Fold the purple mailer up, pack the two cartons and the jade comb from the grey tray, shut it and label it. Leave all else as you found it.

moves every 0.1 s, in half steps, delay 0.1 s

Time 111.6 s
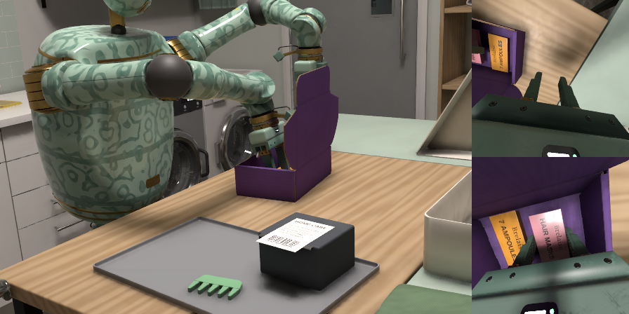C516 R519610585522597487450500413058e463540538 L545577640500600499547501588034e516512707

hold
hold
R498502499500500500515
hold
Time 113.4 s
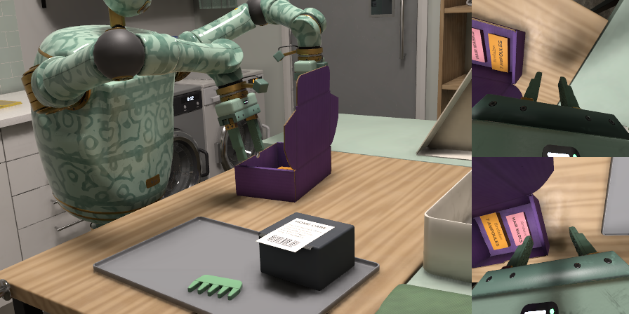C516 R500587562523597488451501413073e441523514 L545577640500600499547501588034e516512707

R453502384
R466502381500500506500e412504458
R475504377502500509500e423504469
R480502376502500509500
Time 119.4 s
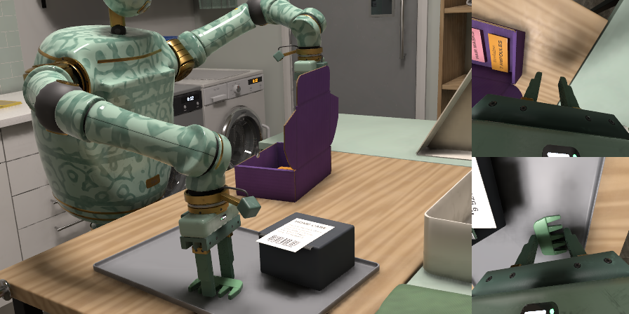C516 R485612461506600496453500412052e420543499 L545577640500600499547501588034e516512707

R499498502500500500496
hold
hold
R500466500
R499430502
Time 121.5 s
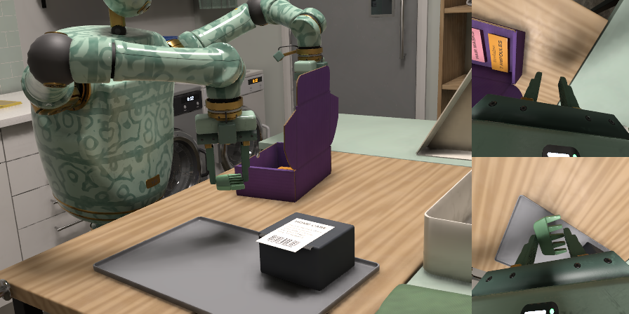C516 R490586521499600506599500517052e420522502 L545577640500600499547501588034e516512707

R512498594502404501500e548482530
R519500598500410500500e556480538
R536500605500436500500
R555500610500466500500
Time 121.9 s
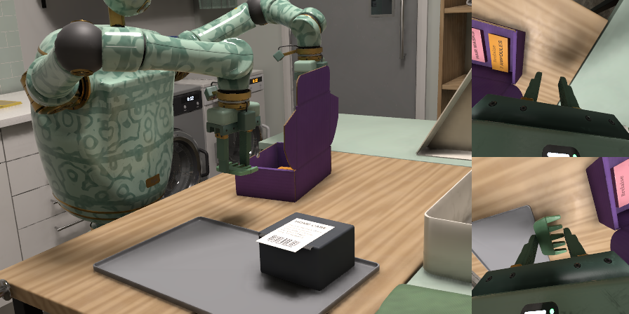C516 R493586544494600503558501582052e436518512 L544577640500600499547501588034e516512707

R568500610
R570502610501498498500
R570502608
R570508602
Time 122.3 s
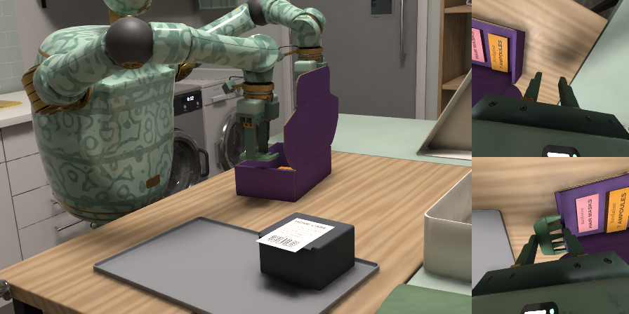C516 R508587569493600503549501587052e454520531 L545577640500600499547501588034e516512707

R555538581
R537568554
R518576524
R505572505
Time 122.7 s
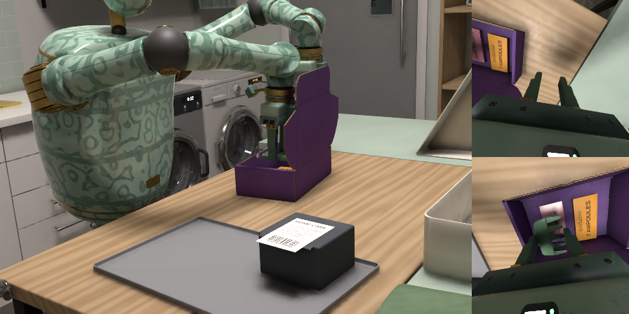C516 R518595584493600503549501587052e463527543 L545577640500600499547501588034e516512707

R499558498
R499540498
R501520498500500500500
hold
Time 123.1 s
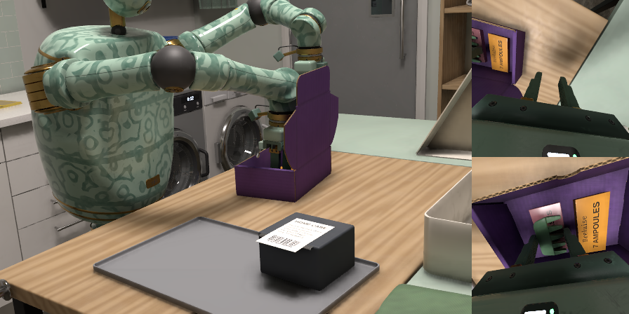C516 R519609585494600503549500587052e465535543 L545577640500600499547501588034e516512707

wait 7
L498498499
hold
hold
hold
R498500499500500500514 L512464493499480498532
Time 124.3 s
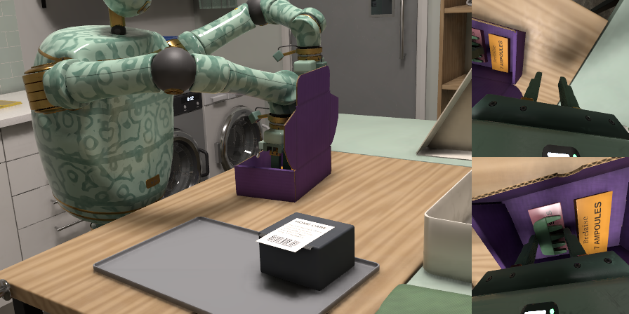C516 R519609585494600503549500587052e465535543 L544577640500600499547501588034e516512707

L525430486497460497500
L529420483497452497500
R500492500 L530420481497452497500
R500454500497502495500 L530420481495452495500
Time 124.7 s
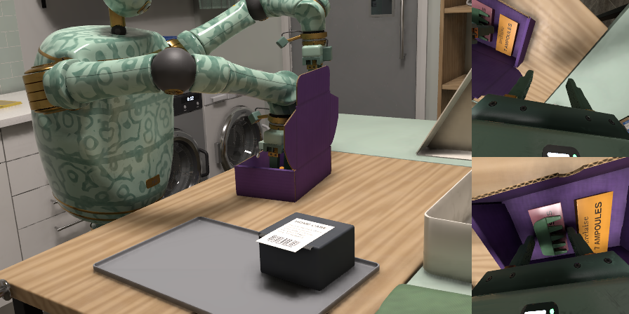C516 R519609585494600503549500587066e465535543 L550563637503600497520502598066e514506702

R497414495496504493500 L529424479495450495500e498478470
R482408476496512493500 L522432471495450497500e502484463
R464422455495526495500 L518444463495450497500
R450446433497538497500 L514454454495448497500
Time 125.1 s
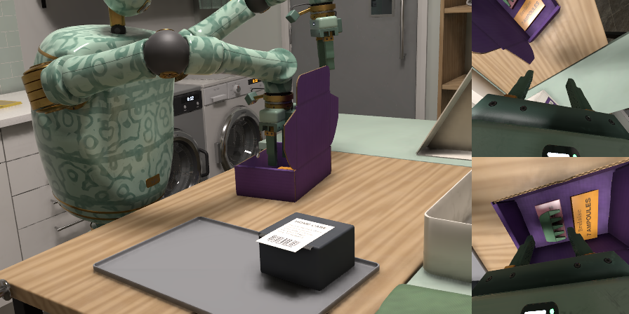C516 R516592581499600500555500583066e459522536 L556547631507600495481506598066e514501694

R438466417500546500500 L509460451492448498500
R431476409502550501500 L506468448492450498500
R435476410501552502500 L503474443492450498500
R454474419501564502500 L502476438490448497500
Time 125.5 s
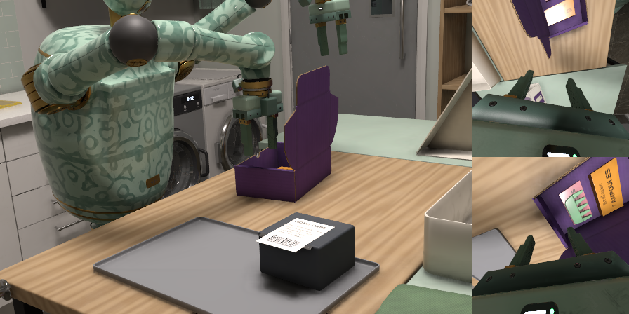C516 R505585566501600500578499563066e447517523 L558540621509599493449511585066e514499685

R476470427501578502500 L501476436491450495500
R499470442501582502500 L494482430493456496500
R519470453502582501500 L486488422494462498500
R534468459502584501500 L478494420494474498500
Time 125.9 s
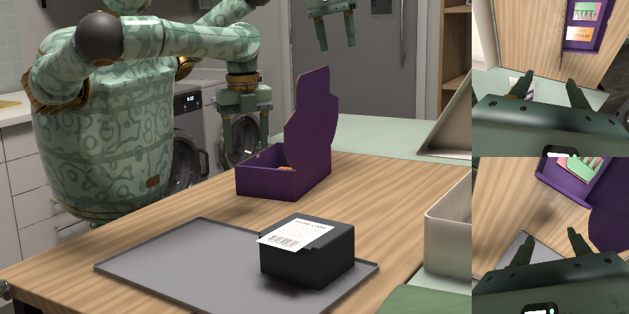C516 R499579550500600501599500512066e436515514 L557535607514599492421516559066e513498672

R541470463502580501500 L472502420496486499500
R556478470501560498500 L467506423
R567488475501534498500 L467508429
R545494485500514500500 L480504457
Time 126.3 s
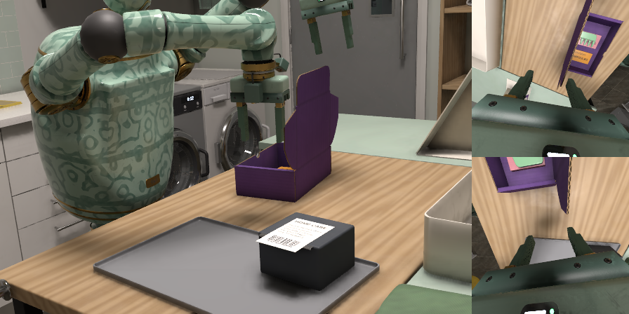C516 R509573542501600503590501456066e440515517 L551535589515599492414517547066e510499655

R513498497498504499500 L495500488
L498498501
hold
hold
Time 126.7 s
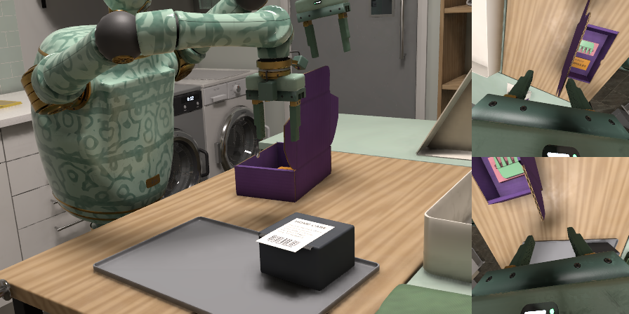C516 R515572540501600503587501450066e444516520 L549536583515599491414517548066e508500650

hold
R500500500
hold
hold
hold
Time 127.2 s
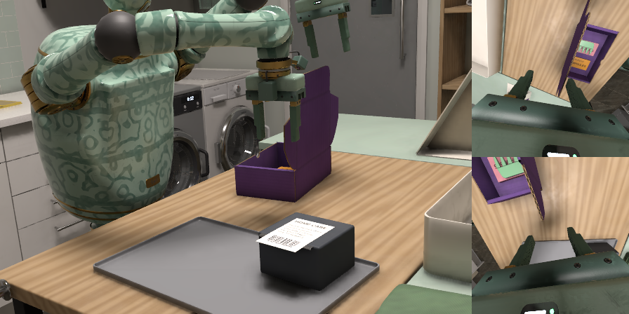C516 R515572540501600503587500450066e444516520 L549536583515599491414517548066e508500650

R498498501500500500460 L501512498
R498498501500500500460 L503524495
R500498500500500500460 L503524497
R500500500500500500470 L498516499
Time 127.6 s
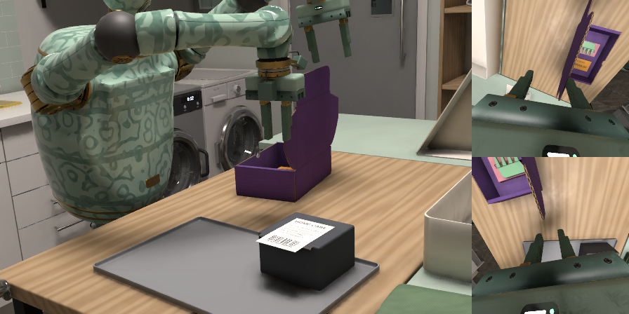C516 R515572540501600503587501450021e444516520 L550540582515599491414517548066e510501651

L498510501
L497506503
L495506503
L493506504
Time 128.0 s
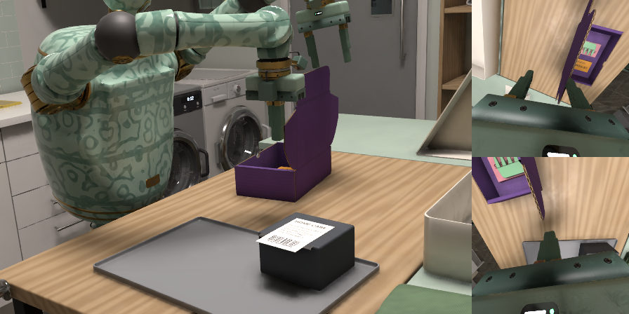C516 R515572540501600503587501450000e444516520 L549542582515599491414517548066e510502652

L486504507
L478504511
L471510515
L466520518
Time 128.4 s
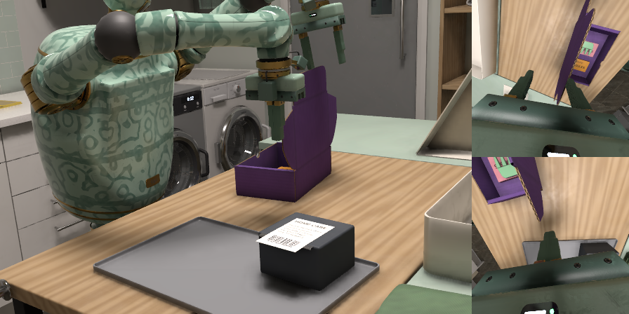C516 R515572540501600503587500450000e444516520 L545543585515598491414517548066e512500657

L464534519
L466552518
L476568512
L485568508
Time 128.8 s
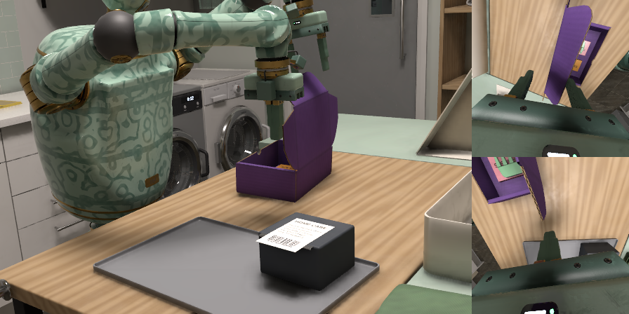C516 R515572540501600503587501450000e444516520 L537551589514599492414517548066e515502665

L488554507
L491550504
L502548499
L512546495
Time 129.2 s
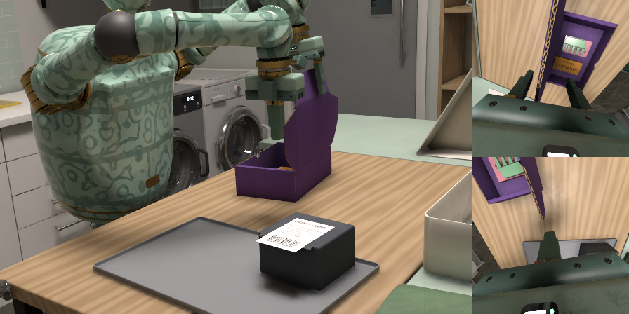C516 R515572540501600503587500450000e444516520 L536562590515598491414517548066e517506666

R500500500 L510526494
hold
hold
hold
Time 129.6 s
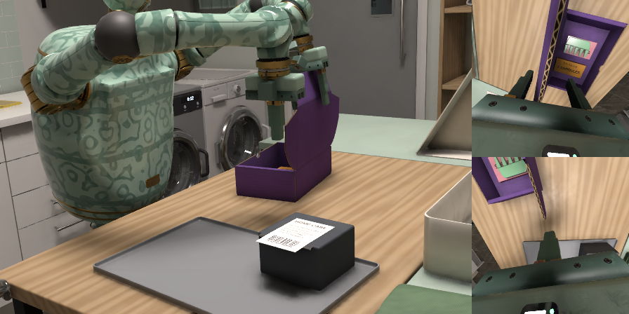C516 R515572540501600503587500450000e444516520 L538566589515598491414518548066e519509666

hold
hold
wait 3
L504466499
L509428496
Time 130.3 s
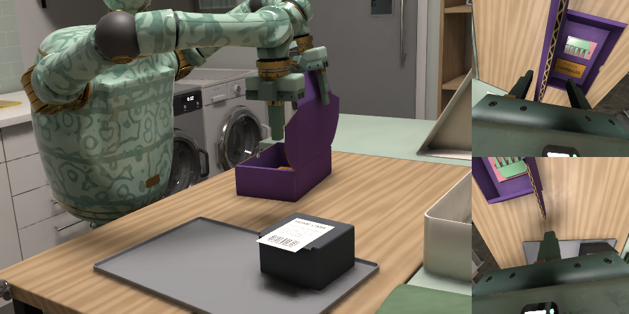C516 R515572540501600503587501450000e444516520 L538564589515598491414517548066e518508665

L508410494
L508412494
L514418493
L520428489
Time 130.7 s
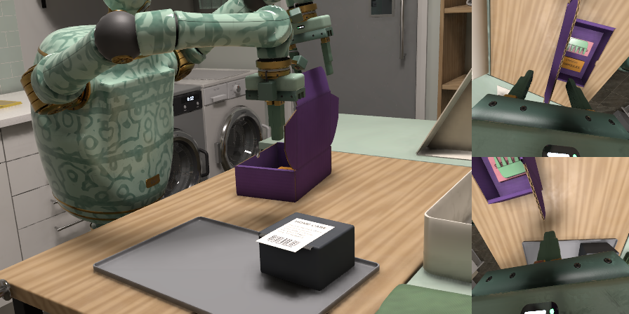C516 R515572540501600503587500450000e444516520 L540547587515599491414517548066e514501663

L532450482
L541474478501500498500
L529492485
L510500494
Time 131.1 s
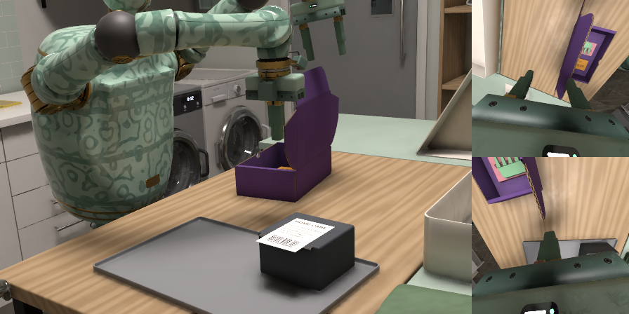C516 R515572540501600503587501450000e444516520 L548538583515599492414517548066e509500652

hold
hold
hold
hold
L499498502
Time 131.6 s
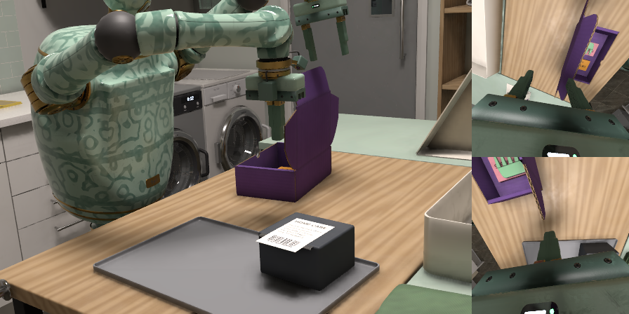C516 R515572540501600503587501450000e444516520 L548538583515598491414517548066e509500652

hold
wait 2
L490510506
L483520510
L488520507
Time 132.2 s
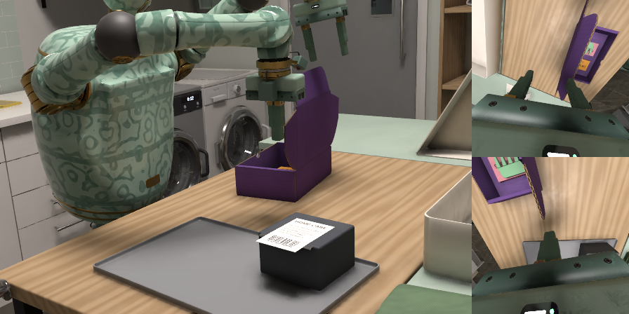C516 R515572540501600503587501450000e444516520 L547539583515598492414517548066e510500653

L493518502
L496514501
L498510501
L495508503
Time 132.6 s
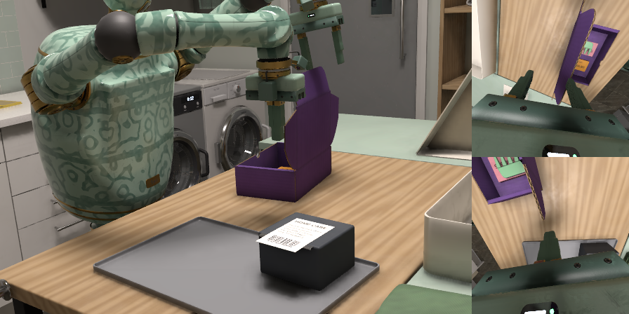C516 R515572540501600503587501450000e444516520 L546543584515598491414518548066e511501656

L493512504
L488516507
L480520511
L473530515
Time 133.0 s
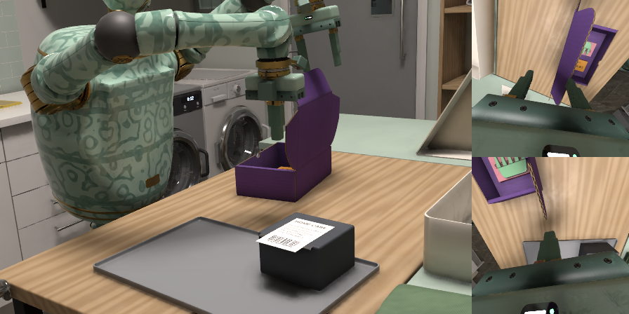C516 R515572540501600503587500450000e444516520 L543545586515599491414517548066e513500660

L468540518
L473550515
L478556511
L488560507
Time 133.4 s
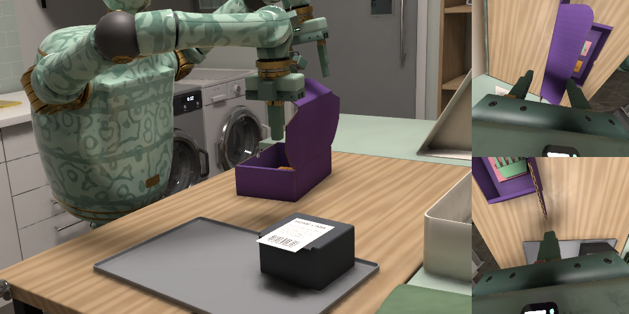C516 R515572540501600503587500450000e444516520 L537551589515598491414517548066e515502665

L498558501e512520508
L507554498
L512548495
L509528496
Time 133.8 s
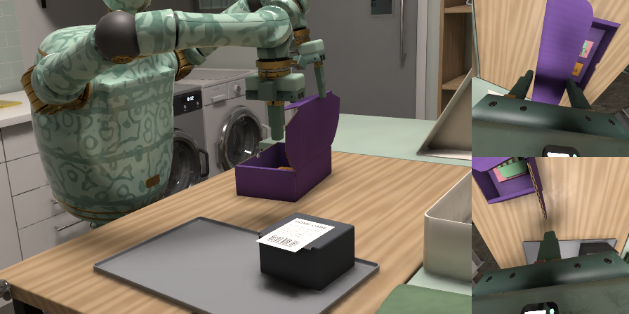C516 R515572540501600503587500450000e444516520 L537565589515599492414517548066e518508666

hold
hold
hold
hold
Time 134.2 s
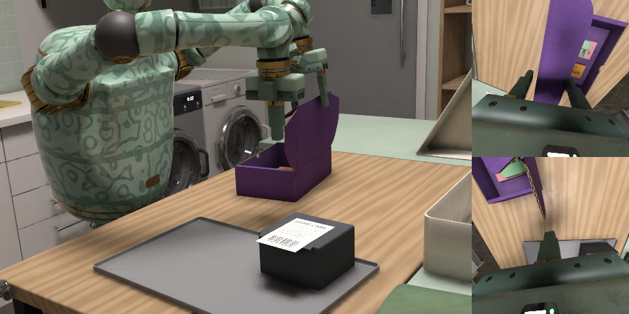C516 R515572540501600503587500450000e444516520 L537567589515598492414517548066e519508665

L498504501500500500460
L495508505500500500460
L493510504500500500460
L495512503500500500490
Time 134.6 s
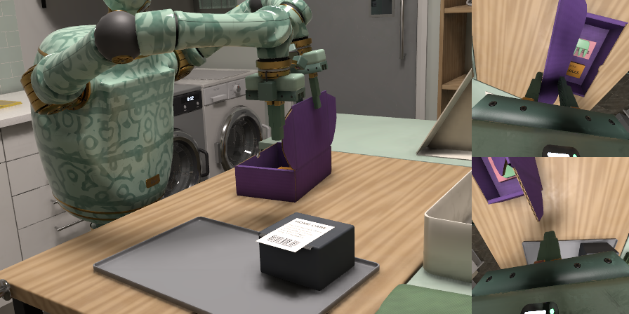C516 R515572540501600503587500450000e444516520 L536568589515599492414517548022e519509666

L498508501501500498490
L498504501501500498490
L498502499498500499493
L500500500498500499493
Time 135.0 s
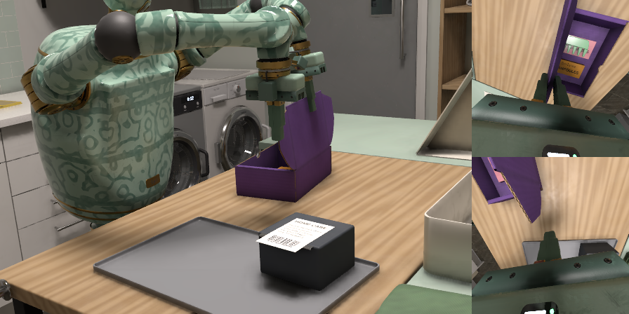C516 R515572540501600503587501450000e444516520 L536569590515598492414517548013e519509666

L500500500500500500495
hold
hold
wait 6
L500498500499500498540
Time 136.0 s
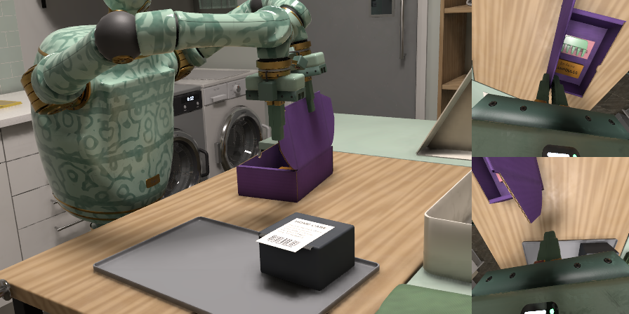C516 R515572540501600503587501450000e444516520 L536569590514599492414516548007e519509666

L500498500499500498540
L498500499501500498540
L498500499500500500533
hold
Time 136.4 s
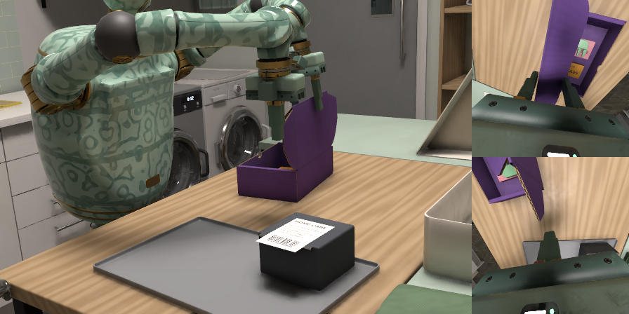C516 R515572540501600503587500450000e444516520 L536569590515598492414517548076e519509666

hold
hold
hold
hold
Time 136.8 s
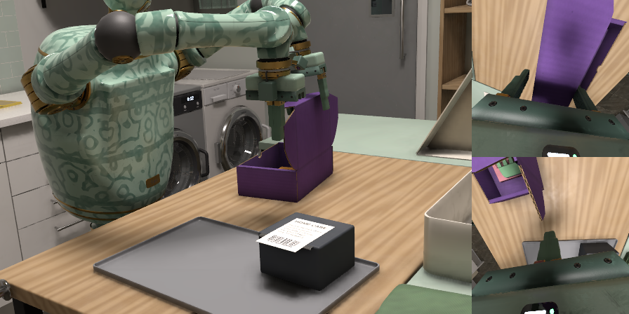C516 R515572540501600503587501450000e444516520 L536569589515599491414517548080e519509666

hold
L499482502
L499452502
L502432507
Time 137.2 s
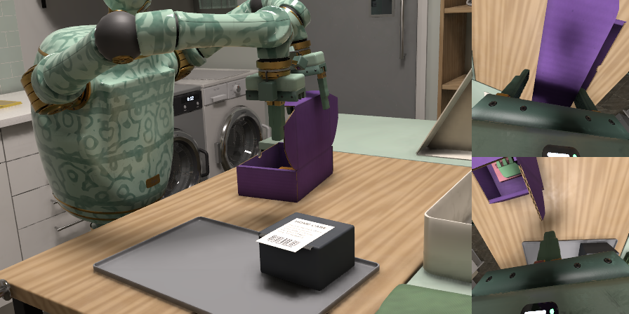C516 R515572540501600503587501450000e444516520 L536567590515599491414517548080e518507667

L508426515501500502500
L527440538502500507500
L548470567504500509500
L561490587505500512500
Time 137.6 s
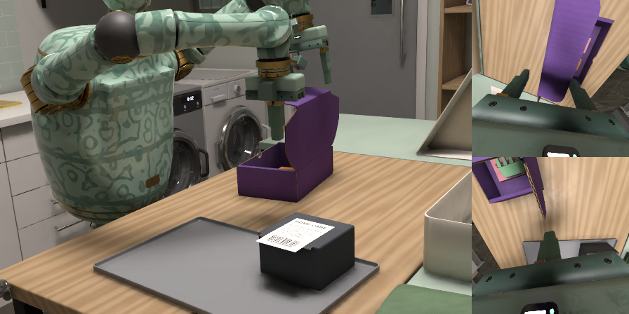C516 R515572540501600503587500450000e444516520 L539554594513599492414515548080e516503669

L566494594505500514500
L564496592507500514500
L564498592507500514500
R501500502 L554520575505500512500
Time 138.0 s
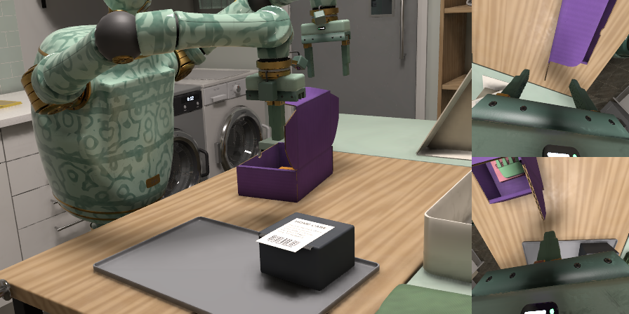C516 R515572540501600503587500450000e444516520 L554552613503600495413505549080e518504680

R506500508501500502500 L534556544504500507500
R506500508 L516582517
L504590499
L499568496
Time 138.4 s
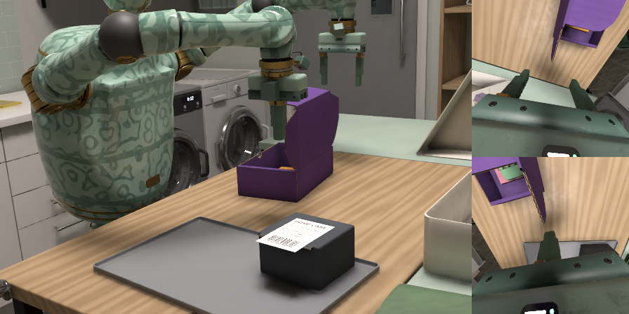C516 R516572541500600504587502450000e446516522 L562565624496600498413498549080e522513684

L499530498
L498506499
hold
R500498500
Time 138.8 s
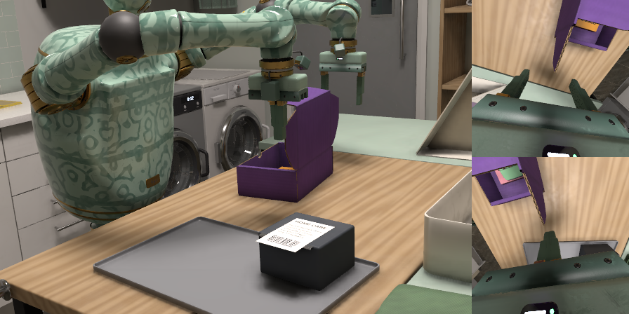C516 R516572541500600504587502450000e446516522 L562572624496600498413498548080e523515684

hold
hold
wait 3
R504498507 L500498500498500499460
R508498515 L501498498499500498460
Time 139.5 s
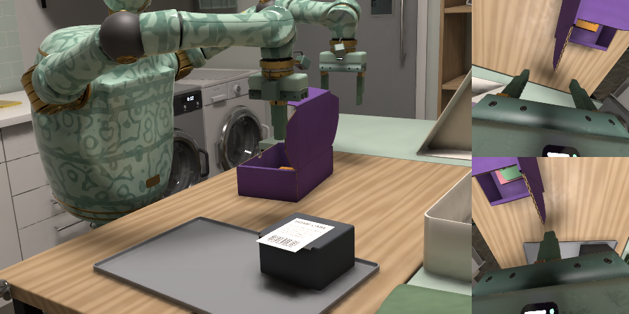C516 R516572541500600504587502450000e446516522 L562572623497600498413498549080e523515684

R506500516 L499498498499500498460
R505500514 L494498492501500498460
R503498511 L491498489500500500462
R503498513 L489498489
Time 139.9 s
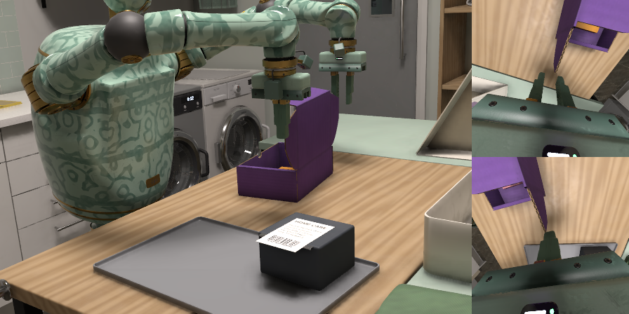C516 R518572544500600504587502450000e448516524 L562572622498600497413500549000e523515684

R502498515 L488500491
R503498513 L489500493
R501498511 L491500494
R500500515 L489500493
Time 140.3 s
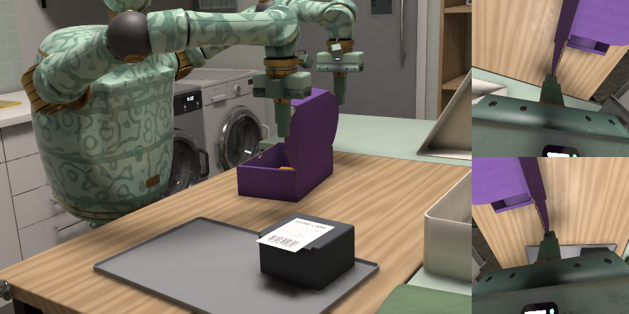C516 R518572546500600503587502450000e449516525 L560572621498600498412500548000e523514684

R495500517 L485500496
R490498520 L480500499
R487498524 L473500499
R486498527 L469500498
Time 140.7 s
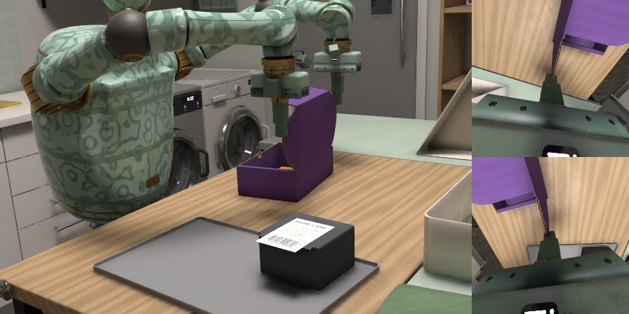C516 R517572547500600502586502450000e448515525 L559572622499600498412500548000e522514685

R483500531 L466500497
R481500532 L463502498
R484500537 L460502495
R486500544505500497500 L455500490495500503500
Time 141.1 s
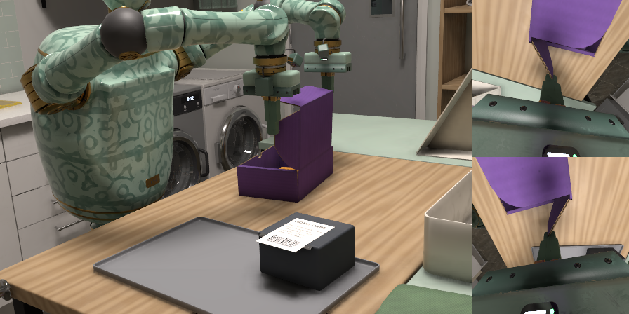C516 R512572553500600503587502450000e446514523 L551572622498600498412500548000e521513690

R491502549512500493500 L455500484488500507500
R497502551519500491500 L456500478482500512500e501512519
R506500547522500489500 L462500471480500513500e503512513
R512500540520500489500 L472500467480500511500
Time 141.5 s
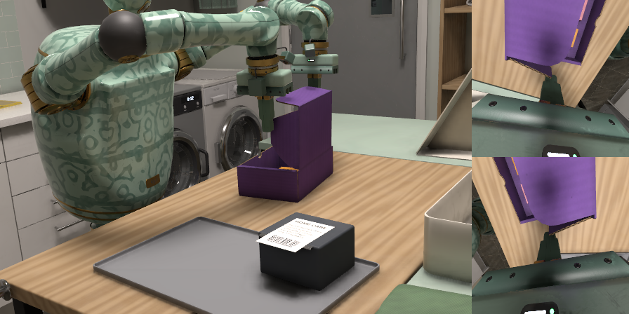C516 R511572563504599510587502450000e446517522 L543572619494599490413499549000e521515693

R514500533513500491500 L479500471486500507500
R512500524 L487500478
R508498515 L493500486
R504500507 L496500493
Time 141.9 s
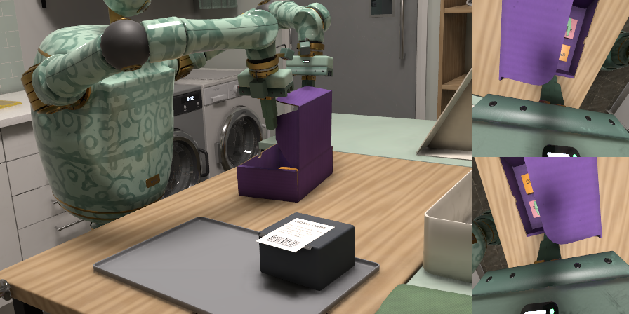C516 R514572570510598520587501450000e447520522 L538572612489597481413500549000e522517692

hold
hold
hold
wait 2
R497498495 L501498502502500499500
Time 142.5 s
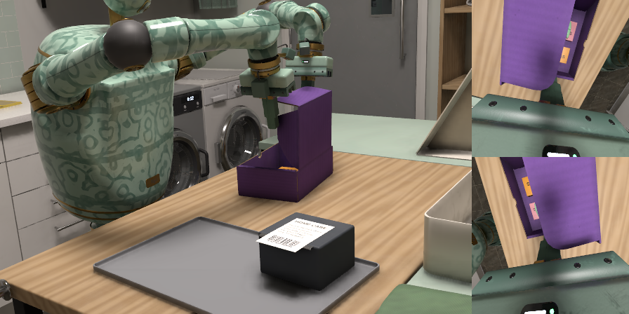C516 R514572570510598520587501450000e447520522 L538572612489597480413500549000e522517692

R485498471492500506500 L515498527510500494500
R474496443483500510500 L534498551517500490500
R478496430478500513500 L549498555520500489500
R495496428478496513500 L557496540520504489500
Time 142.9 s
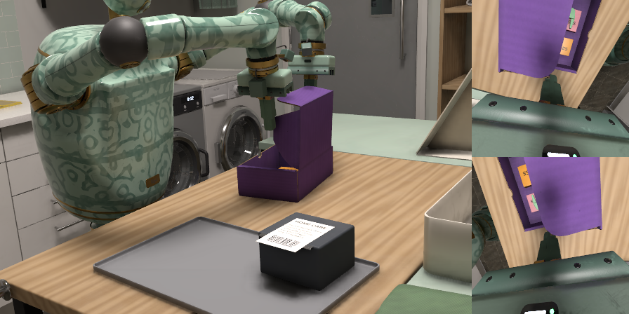C516 R512572564506599514587502450000e445517521 L542572617493599487413500549000e522515693

R536494445484476506500 L567492497515524490500
R567492466489460501500 L567492460508540494500
R550496483494470498500 L540496465503530497500
R518498496 L514498487
